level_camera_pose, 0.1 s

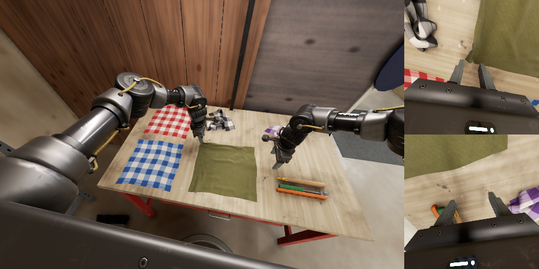R 350 651 380, 1 100 4, 17 -4 98, 74. L -1 650 518, 11 99 7, -17 9 -98, 33. Base. Camera 1539, 0 77 64, 100 0 0
R588663345501600504517496598074 L500662379511599507483509402033 B500500500

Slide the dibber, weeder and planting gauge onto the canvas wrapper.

R596661336501600502517498598082 L498661379516599506482508402033
